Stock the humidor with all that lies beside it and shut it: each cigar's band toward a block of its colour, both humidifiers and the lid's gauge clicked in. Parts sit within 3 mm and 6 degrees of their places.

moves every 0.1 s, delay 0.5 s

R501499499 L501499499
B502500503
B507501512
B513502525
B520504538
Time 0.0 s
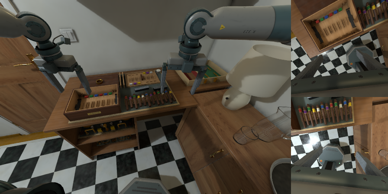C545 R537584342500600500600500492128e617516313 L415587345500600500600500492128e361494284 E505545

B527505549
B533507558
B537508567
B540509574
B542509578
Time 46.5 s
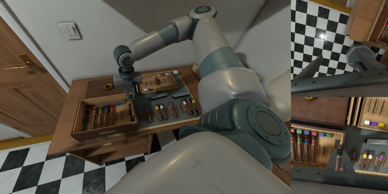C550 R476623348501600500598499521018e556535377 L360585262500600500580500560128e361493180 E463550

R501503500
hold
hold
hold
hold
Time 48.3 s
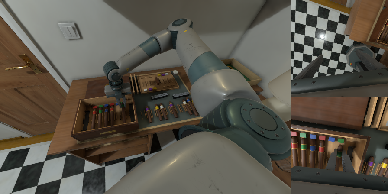C550 R464639346500600500598500521018e539545378 L361585262500600500580500560128e361493180 E463550

hold
R501500499500500500504
hold
R501492500
R501478500
R507461501
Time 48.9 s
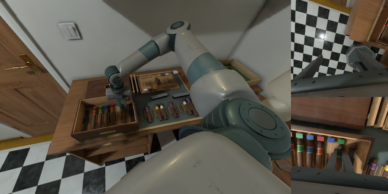C550 R464644346500600500598500521018e538548378 L361586262500600500580500560128e361493180 E463550

R518446502
R533443505
R549451507e556471495
R563468509
R572485510
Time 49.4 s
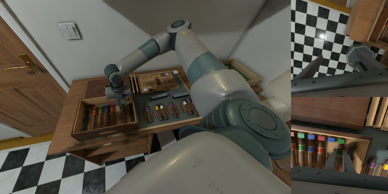C550 R465640346500600500598500521022e538546378 L361586262500600500580500560128e361493180 E463550

R577498511
R580506512
R580510511e588516471
R580511511e586519464
R579511511e584521457
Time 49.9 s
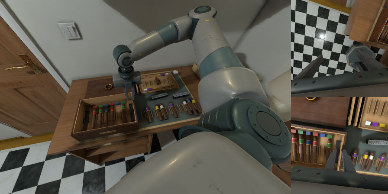C550 R481621349500600500598500521022e556535377 L361585262500600500580500560128e361493180 E463550

R579511511
R580512511
R580512511
R579511511e565527431
R579510511e559528429
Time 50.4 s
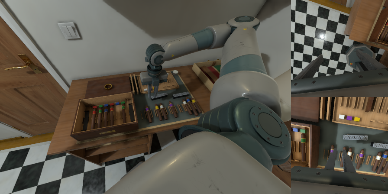C550 R513624354500600500598500521022e593540367 L360585262500600500580500560128e360493180 E463550

R578510511e549528430
R577511510
R565513509
R547517506
R527516504
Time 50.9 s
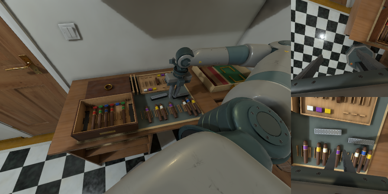C550 R546629359499600500598501521022e626551342 L360586262500600500580500560128e360493181 E463550

hold
R504504500
hold
hold
hold
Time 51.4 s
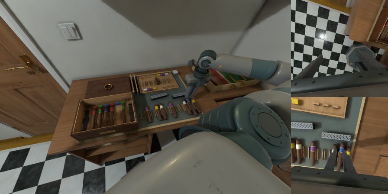C550 R572635363499600500598501521022e642560316 L360585262500600500580500560128e360493181 E463550

hold
hold
R499499499
hold
R499499499
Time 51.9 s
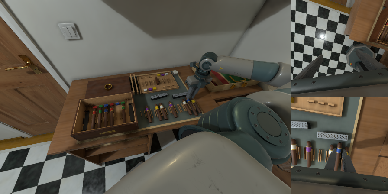C550 R574637363500600500598500521022e643560314 L360585262500600500580500560128e360493181 E463550

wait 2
R499510498
R499521498e498502504
R499527498
R499524499
R500515499
R500507499
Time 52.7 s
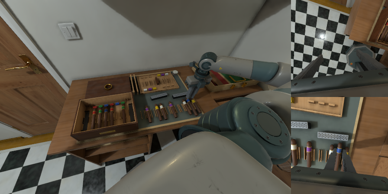C550 R574637363500600500598500521022e643560314 L360585262500600500580500560128e360493181 E463550

hold
hold
hold
hold
hold
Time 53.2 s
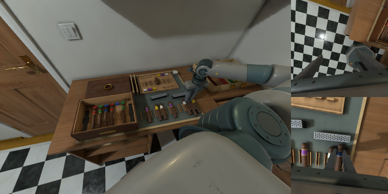C550 R574646363500600500598500521022e642560316 L360585262500600500580500560128e360493181 E463550

hold
R501499499
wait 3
R500499499500500500497
R500499499500500500496
R500499499500500500497
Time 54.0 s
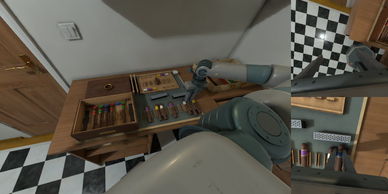C550 R574646363500600500598500521022e642560316 L360585262500600500580500560128e360493181 E463550

hold
R500497499
R500484499
R496471498
R476465495
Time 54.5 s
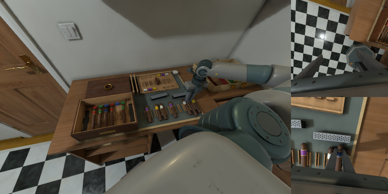C550 R574646363500600500598500521018e642560316 L360585262500600500580500560128e360493181 E463550

R453468491e482492537
R433475489500500500500e469486558
R423481488
R420483487
R418484485
R418484484
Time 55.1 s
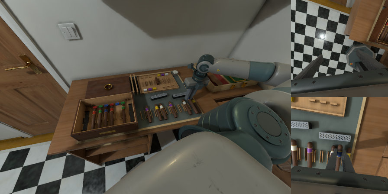C550 R570638363500600500598500521018e642560316 L360585262500600500580500560128e360493181 E463550

R418484485e422469567
R418484485
R418484486
R418484486
R418485485e406476535
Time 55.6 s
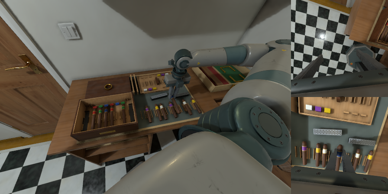C550 R539630358501600500598499521018e624551343 L360585262500600500580500560128e360493181 E463550

R418486486
R419490485
R420500486
R424514486e414503509
R428528487e417513504
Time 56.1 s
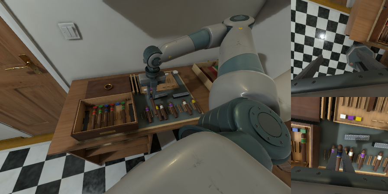C550 R505624352501600500598499520018e589540368 L360585262500600500580500560128e360493180 E463550

R435537489
R452540492
R470536495
R487524498
hold
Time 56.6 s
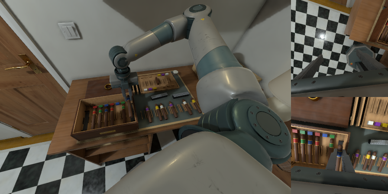C550 R472624347501600500598499521018e551534377 L360585262500600500580500560128e361493180 E463550

hold
hold
hold
R501500500
hold
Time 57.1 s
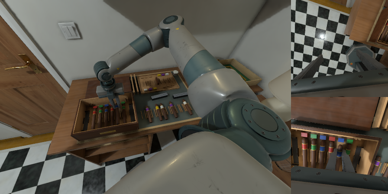C550 R456637344501600500598499520018e529542377 L361585262500600500580500560128e361493180 E463550

R502500500
R502500500
hold
hold
hold
R502506500
